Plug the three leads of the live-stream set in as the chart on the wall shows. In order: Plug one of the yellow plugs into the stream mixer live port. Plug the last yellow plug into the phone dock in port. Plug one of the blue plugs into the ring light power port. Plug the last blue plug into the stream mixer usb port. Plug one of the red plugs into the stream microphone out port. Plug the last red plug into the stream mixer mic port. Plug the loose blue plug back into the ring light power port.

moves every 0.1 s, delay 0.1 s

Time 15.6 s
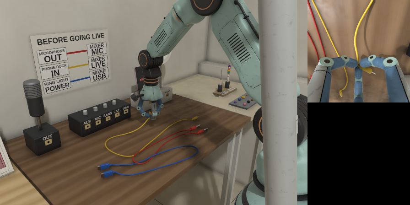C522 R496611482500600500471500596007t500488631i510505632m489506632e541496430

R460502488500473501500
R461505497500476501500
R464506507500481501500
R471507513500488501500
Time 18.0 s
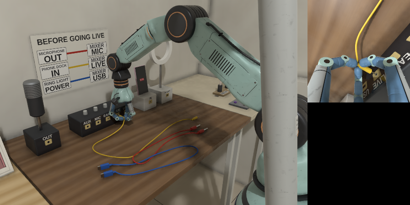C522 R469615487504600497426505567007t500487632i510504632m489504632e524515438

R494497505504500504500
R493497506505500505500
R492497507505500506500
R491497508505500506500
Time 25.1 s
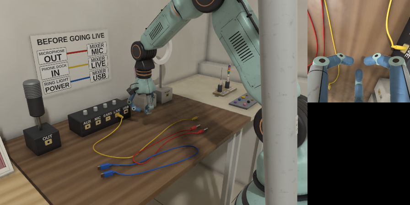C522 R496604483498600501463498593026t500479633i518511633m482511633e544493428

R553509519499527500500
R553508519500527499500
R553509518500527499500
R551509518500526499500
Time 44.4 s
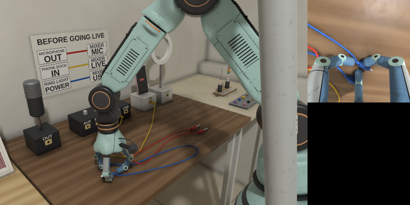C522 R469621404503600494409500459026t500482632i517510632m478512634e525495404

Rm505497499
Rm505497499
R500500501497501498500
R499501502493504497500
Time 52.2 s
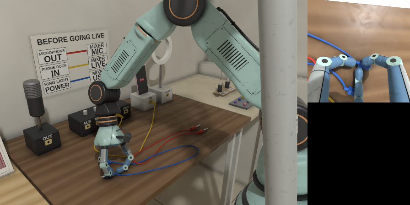C522 R469621403510593466404500473017t500484632i516507632m486508632e522500411

R501503496518500505500i497500499
R501502496518500505500
R501502496517500505500
R501503497513500504500
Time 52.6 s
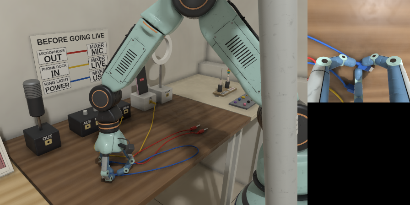C522 R470622403503600492404500473017t500484632i515507632m486507632e526495404

Ri497499499
Rm503499499
R499502500
hold
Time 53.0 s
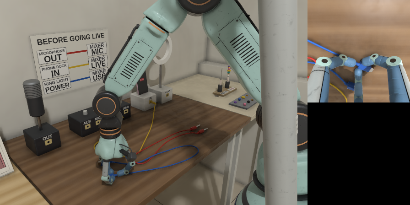C522 R470623402500600500404500473016t500484631i515507632m485507632e526495402

hold
hold
hold
hold
R500502500
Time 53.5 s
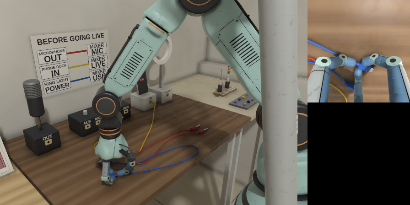C522 R470623402500600500404500473016t500484631i515507632m485507632e526495402

R500503500
hold
hold
hold
hold
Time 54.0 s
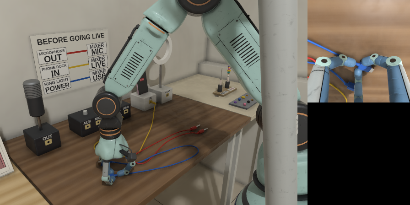C522 R470623402500600500404500473016t500484631i515507632m485507632e526495402

R499503500
R499504500
hold
hold
hold
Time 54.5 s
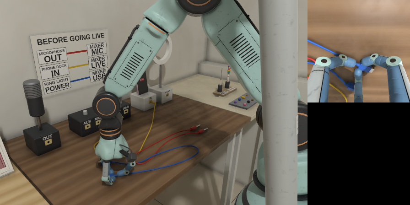C522 R470623402500600500404500473016t500484630i515507632m485507632e526495402

R499499499t500502500i494498497m506498497
R500495500t500505498i490496494m509496494
R503487506500501500500
R507480514500503500500t500504498i492497495m508497495
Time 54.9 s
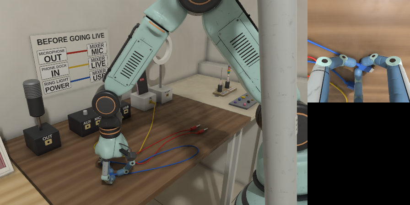C522 R470620403500600500403500474015t500486630i515506632m485507632e528493402

R513478526500506500500t500503499
R519480537500508500500t500503499
R524487547500510500500i491498495
R526495552500510499500t500504498m509496495
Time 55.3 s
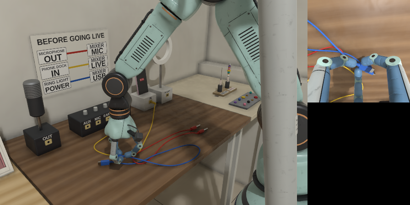C522 R477612416499600500401499483015t500486631i515506632m485507632e535489405

R527499554500511499500i490497494m510495494
R528499554500511500500t500505497i489496493m512495493
R529499556501511500500t500505497i488496493
R528499555501511499500i488496493
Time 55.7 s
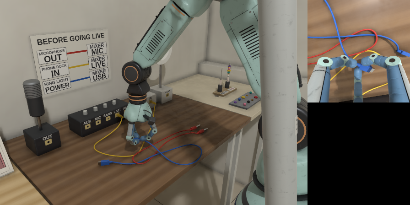C522 R490611443499600500400499502013t500488630i515505632m485506632e543487414

R527500554501511499500t500505498m512495492
R528500555501511499500
R528499556501511499500m513495492
R528499555500511500500i487496492
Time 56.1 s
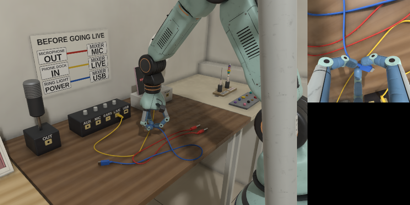C522 R501611464500600500401500516012t500488630i515505632m485506632e545488420

R528500555501511500500
R528500555501511499500m513495492
R528499556501512499500t500504498i487496493
R528499556501512500500
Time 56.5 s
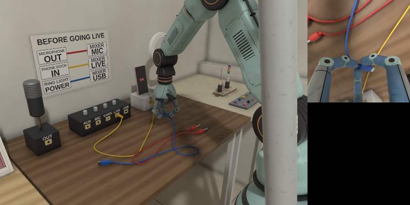C522 R514610491500600499406500535012t500489630i515505632m485506633e548494433

R527500555501511500500i488497493m513495493
R527500554501511499500t500503498i488497493m512496493
R528500554501511499500t500503499i489498494m511496494
R527500555500511500500t500502499i490498495m510497494
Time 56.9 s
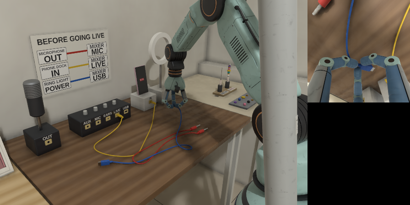C522 R525610512500600500413500549012t500489631i514505633m485506633e550500443

R522501556500511500500t500501500i492499496m509498496
R515503555501511499500m508498496
R502506548501509499500i493499497
R490508538501507500500t500500499i493500497m507499497
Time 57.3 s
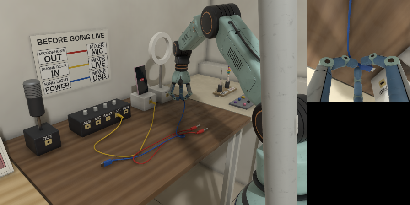C522 R533610537500600499422501562012t500489631i514505633m486506634e554514458

R485507526502505500500t500499500i494500497m506499497
R487505516501503500500i495500498
R493503507
Ri494500497
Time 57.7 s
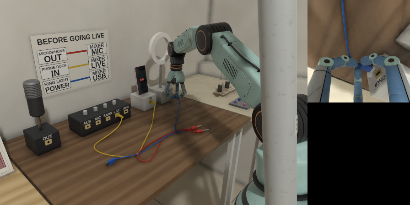C522 R528613547500600499426501567012t500488631i515505634m486506634e552530467

R499500500t500501500
R499499499501500500500
hold
R500500500
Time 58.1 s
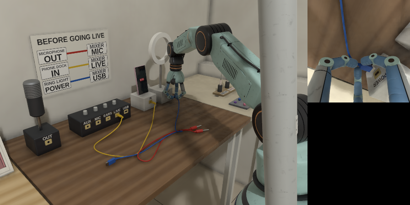C522 R527613547500600500426500567012t500489631i515505634m486506634e551529466

R500500501501501501500
R499500502503502504500t500499501i495500498m505499498
R498500502506502507500
R498499503505502505500m505500498
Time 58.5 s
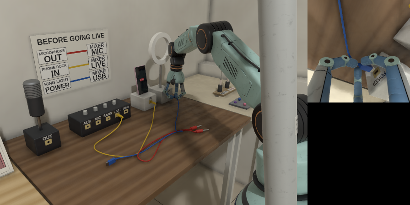C522 R527613548495600505428493569013t500488632i514505634m485506634e553526465

R497499504
R496500504i496500498
R496501503m504500498
R498500502t500499501i496501499m504501499
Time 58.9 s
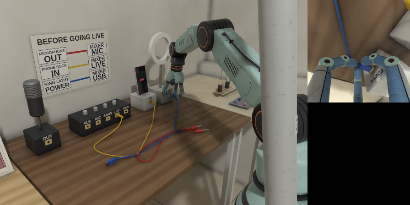C522 R525613549493600507429491569013t500488632i515505634m486506634e552526465

Rm504501498
R499500501t500499500i495502498m505502498
hold
R500500500i494502497m506502497
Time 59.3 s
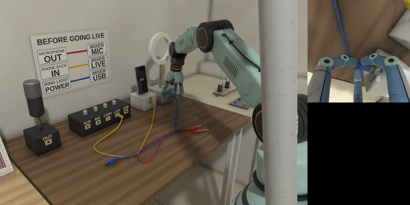C522 R525613549493600507429491569013t500487632i515505634m486506634e552527465

hold
Ri493502497m507502497
Ri492502497
Rm508502496
Ri491502496
Rm509502496
Ri490502495m509501495
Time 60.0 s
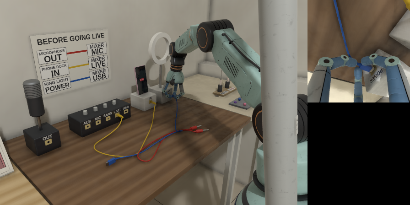C522 R525613549493600507429491569014t500487632i515506634m486507634e552526465

R499500501m510501495
R497500502i489502495
R496501503t500504500i495501498m504501498
R496500503i497501499m503501499
R497500503500500501500t500500499i496500498m503500498
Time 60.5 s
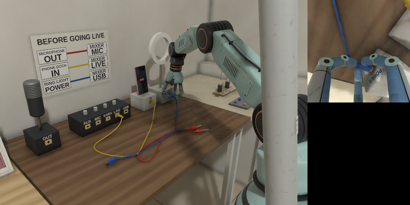C522 R524613550493600506429491569014t500487634i515506634m486507634e552528466

R497499503t500504497i492497496m508497496
R496499504501500501500t500508494i488495492m512495492
R496500504t500510494i486495491m514494491
R496500504501500501500
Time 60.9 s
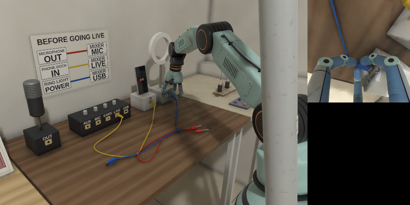C522 R524613550492599507429490569014t500486633i515504634m486505633e552528466

R495500504501500501500
R494499505
R494500505
hold
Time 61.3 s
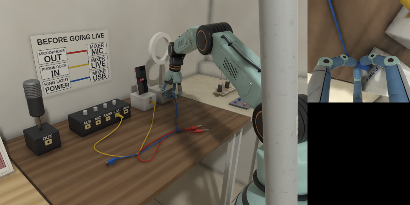C522 R523613551492599507429489569013t500485634i515503633m486504633e552529467

hold
R499500500
R502500498i487496491m513496491
R502500497t500507495i490498493m510498493
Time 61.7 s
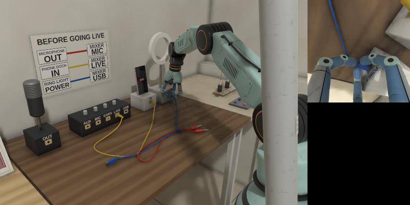C522 R523613551491599508429488569013t500486633i514504634m486505634e552529466

Rt500499498i497502497m503502497
Rt500493500i502505499m498504499
R500500500t500492501i503505500m497505500
Ri503505500m497505500
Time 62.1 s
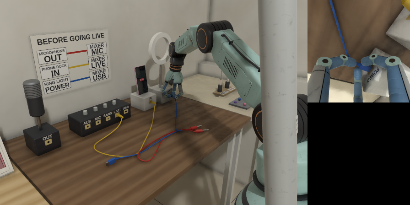C522 R523613550491599508429488569019t500482632i516508632m484508633e552527466

hold
Ri501501500m500501500
hold
R500499500m501499500
R501496499
R504489497500499499500
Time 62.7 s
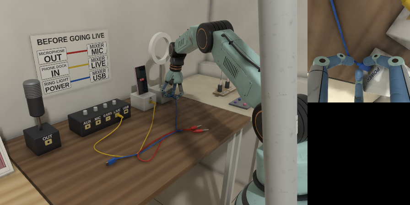C522 R524613550491599508429488569024t500479633i517510632m483510633e552527465

R507482494498498498500i501501500m499500500
R513478488497494497500
R518478481496489496500i501500500
R519482469496482495500
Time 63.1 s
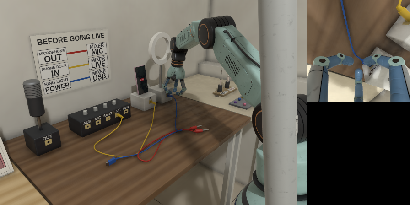C522 R528605546494600505424493564025t500479633i518511633m482510633e554519462

R513488460496476495500
R495495451498474496500
R476502448499475498500
R468504447499476499500
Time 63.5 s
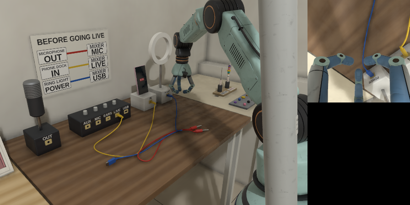C522 R530601528500600501406499534025t500479633i518510633m482510633e553504449

R466505447499476500500
R466505446499476500500
R467505447499477500500
R466505448499477500500
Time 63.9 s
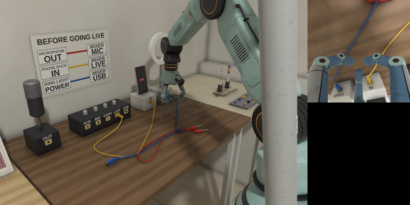C522 R515603504500600501400500498025t500479633i518510633m482510633e548496436

R466505447499477500500
R467505448499477500500
R466505447499476500500
R466505447499476501500
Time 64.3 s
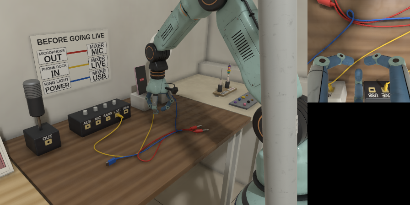C522 R501606481501600501407501463025t500479633i518510633m482510633e544492426

R467505447499477501500
R466505447499477500500
R466505448499476500500
R466505448499476501500
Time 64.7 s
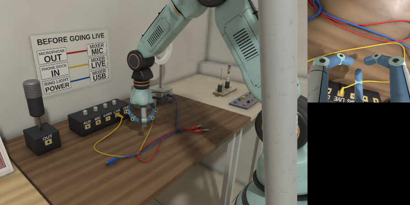C522 R486608457501600501426501432025t500479633i518510633m482510633e539491418

R467505448499477501500
R466506447499477500500
R467505449499477500500
R472504456499480501500
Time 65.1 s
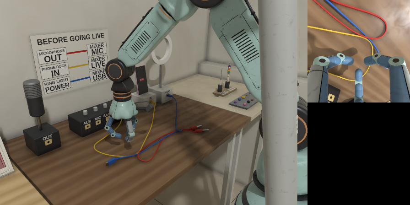C522 R473610436501600501451501413025t500479633i518510633m482510633e534492413

R477504463499484501500
R483503474499488501500
R488502483499492500500
R494501491
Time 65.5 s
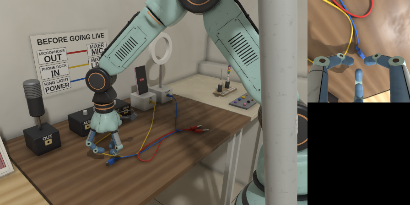C522 R462612419500600500476500403025t500479633i518510633m482510633e527495407

R498500497500499501500
R500500500500500501500
hold
Rt500505500i496498500m505497500
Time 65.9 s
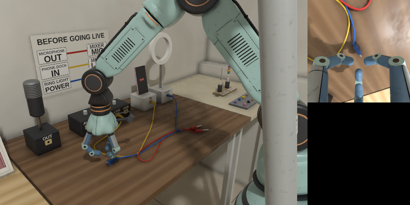C522 R461612417500600500478500402025t500479633i518510633m482510633e527495407

R501500501500503500500
R502501502500505500500t500505500i496498500
R503502503500508500500t500504500i496498500m504498500
R504503504500511500500t500504500i496498500
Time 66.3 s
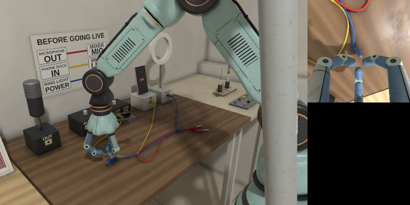C522 R462612418500600500473500404015t500485633i515508633m487508633e527495407

R505503505500513500500t500501498i497498498m503498498
R505504505500515500500t500501500i498499500m501499500
R505504504500515500500t500503499i497498498m504498498
R505504504500515500500t500506497i493496496m507496495
